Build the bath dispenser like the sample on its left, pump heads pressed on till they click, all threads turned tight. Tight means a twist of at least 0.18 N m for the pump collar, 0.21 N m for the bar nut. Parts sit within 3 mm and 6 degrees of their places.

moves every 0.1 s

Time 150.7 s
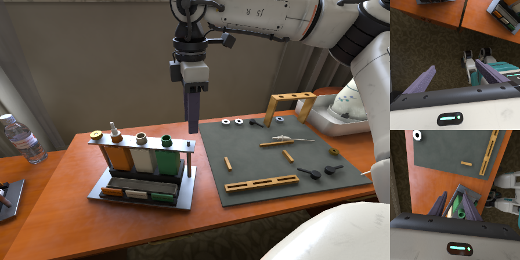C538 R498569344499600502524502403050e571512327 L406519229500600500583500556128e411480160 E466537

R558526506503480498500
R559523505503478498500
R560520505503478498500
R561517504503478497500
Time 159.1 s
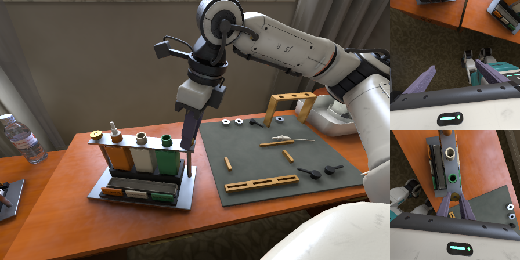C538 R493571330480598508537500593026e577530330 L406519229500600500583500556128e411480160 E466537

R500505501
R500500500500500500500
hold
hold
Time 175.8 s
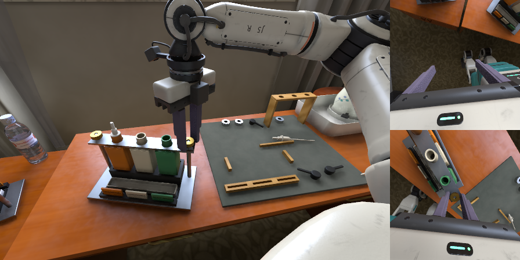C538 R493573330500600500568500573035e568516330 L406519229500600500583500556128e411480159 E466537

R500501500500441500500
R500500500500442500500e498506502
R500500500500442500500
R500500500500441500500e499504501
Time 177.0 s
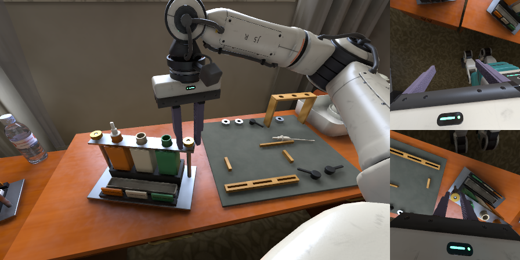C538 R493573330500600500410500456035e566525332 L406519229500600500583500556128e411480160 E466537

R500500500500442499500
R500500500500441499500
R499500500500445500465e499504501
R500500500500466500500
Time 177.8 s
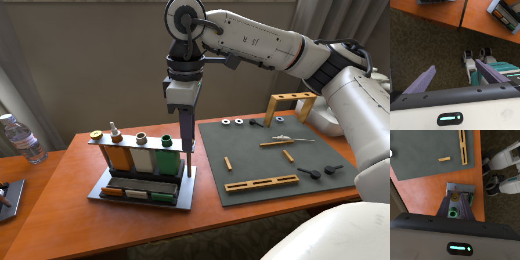C538 R493573330500600500485500401026e565527333 L406519229500600500583500556128e411480160 E466537

hold
hold
R500500501500525500500
R500500501500549500500
R500500501501558500500e502492498
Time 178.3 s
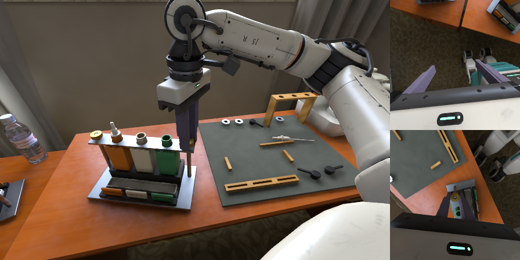C538 R493573330500600500452500412026e565527333 L406519229500600500583500556128e411480160 E466537

R500500501501559500500
R500500501500560500500
R500500501500560500500
R500500501501559500500e502492498
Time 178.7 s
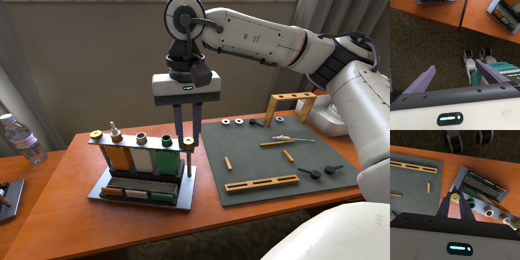C538 R493573330500600500400500493026e566524332 L406519229500600500583500556128e411480160 E466537

R500500501501559500500
R500500501500559500500
R500500501500556500500
R500500501500543500500e502494498
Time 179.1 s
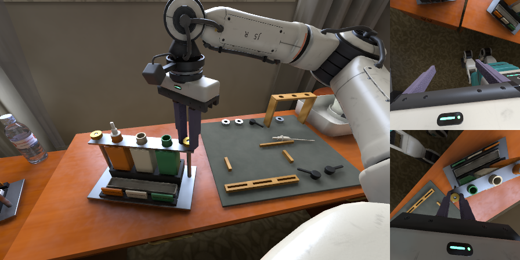C538 R493573330500600500428500570026e567522332 L406519229500600500583500556128e411480160 E466537

R500500501501528500500
R501500501501521500500
R501500501500519500500
R500500501500519500500
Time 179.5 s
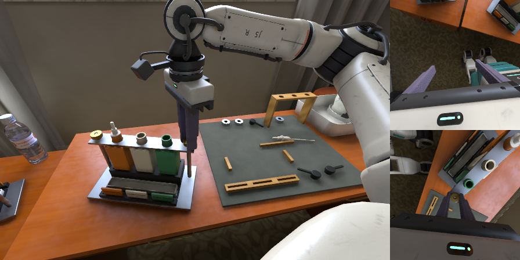C538 R493573330500600500454500589026e567520331 L406519229500600500583500556128e411480160 E466537

R500500501500522500500
R500500501501536500500
R501500501501551500500e502494498
R501500501500557500500
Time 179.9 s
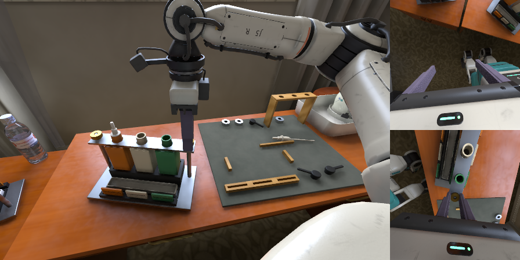C538 R493573330500600500503500600026e567519331 L406519229500600500583500556128e411480160 E466537

R501500501501559500500e502491497
R500500500501559500500
R500500500500559500500
R500500500500559500500
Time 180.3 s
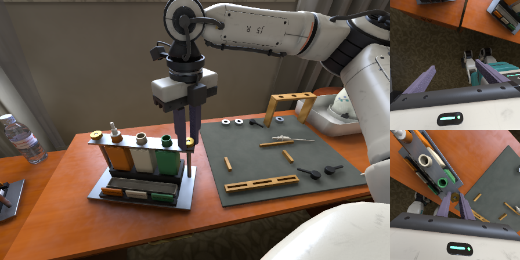C538 R493573330500600500585500552026e568516330 L406519229500600500583500556128e411480160 E466537

R501500500501559500500e502491496
R501500500501559500500
R500500500500559500500
R500500500500559500500
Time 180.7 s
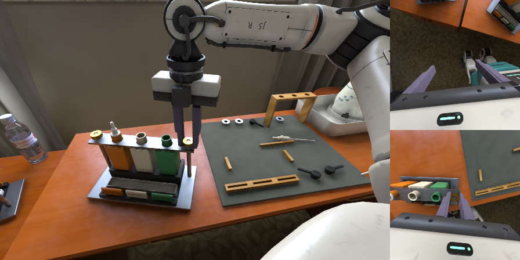C538 R493573330500600500597500477026e568512328 L406519229500600500583500556128e411480160 E466537

R500500500500556500500e500492497
R500500500500542500500
R500500500500528500500
R500500500500521500500
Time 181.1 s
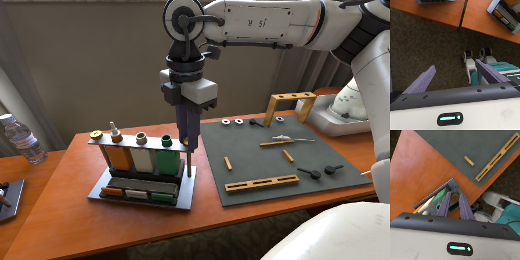C538 R493573330500600500564500423026e568510327 L406519229500600500583500556128e411480160 E466537

R500500500500519500500
R500500500500519500500
R500500500500518500510e501494497
R500500500500511500509
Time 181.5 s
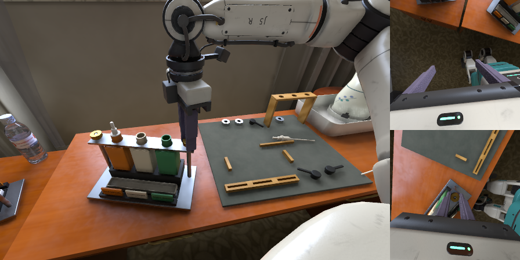C538 R493573330500600500540500408026e568509327 L406519229500600500583500556128e411480160 E466537

R500500500500504500500
hold
hold
hold
R500500500500496500500
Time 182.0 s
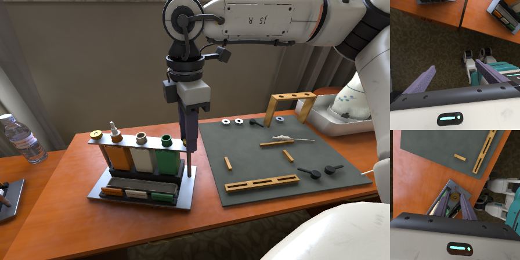C538 R493573330500600500536500407035e568508326 L406519229500600500583500556128e411480160 E466537

R500500500500477500500
R500500501500456500500
R501500501500447500500
R501500500500446500500
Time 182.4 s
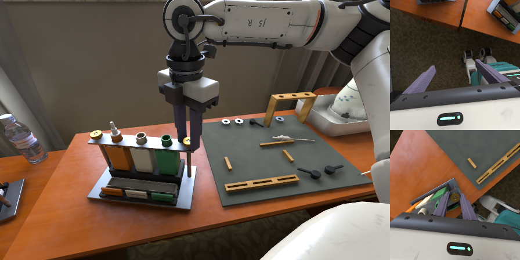C538 R493573330500600500579500439035e568511328 L406519229500600500583500556128e411480160 E466537

R500501499500445500500e500505502
R500500500500445500500
R500500500500445500500
R500500500500445500500
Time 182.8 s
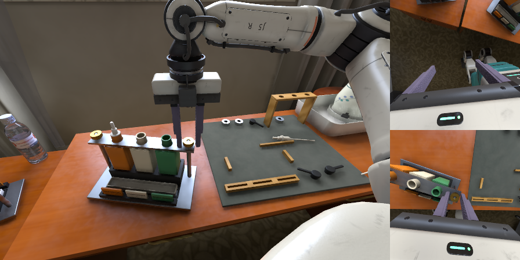C538 R493573330500600500599500517035e568514329 L406519229500600500583500556128e411480160 E466537

R500500500500445500500
R500500500500445500500e499504502
R500500500500445500500
R500500500500445500500
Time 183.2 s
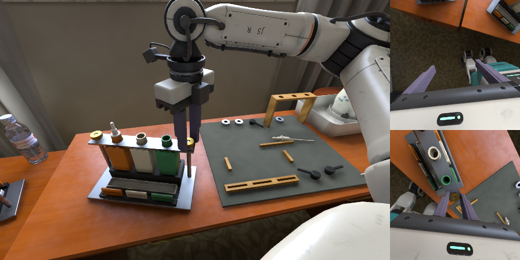C538 R494573330500600500562500578035e568517330 L406519229500600500583500556128e411480160 E466537

R500501500500445500500
R500500500500445500500e498504501
R500500500500445500500
R500500500500445500500
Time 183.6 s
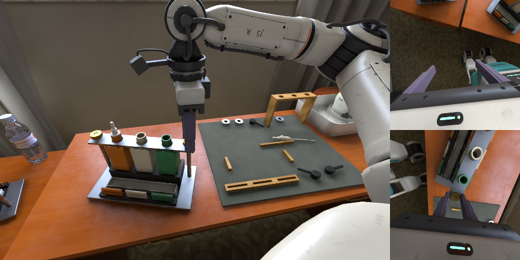C538 R493573330500600500474500597035e567519331 L406519229500600500583500556128e411480160 E466537

R500500500500446499500
R500500500500449499465e499502501
R500500500500468500500
R500500500500489500500
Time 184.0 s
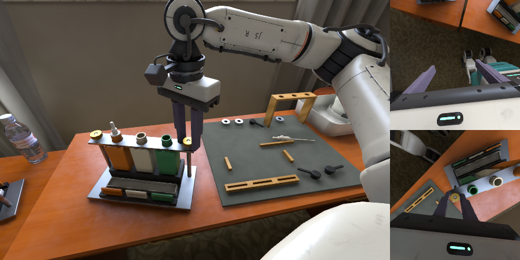C538 R494573330500600500419500559035e567521331 L406519229500600500583500556128e411480160 E466537

hold
R499500500500500500500
R500500500
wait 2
R500500500500523500500
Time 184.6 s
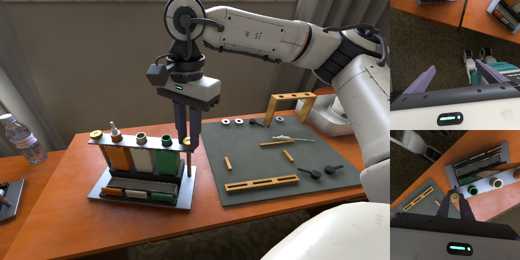C538 R493573330500600500418500558026e567521331 L406519229500600500583500556128e411480160 E466537

R500500500500546500500
R500500500500555500500
R500500500500555500500
R500500500500555500500e503491497
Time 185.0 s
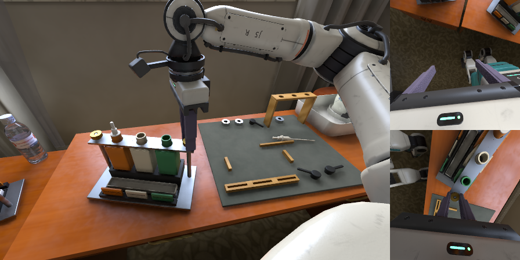C538 R494573330500600500479500598026e567520331 L406519229500600500583500556128e411480160 E466537

R500500500500556500500
R500500500500556500500
R500500501501556500500
R500500501501556500500
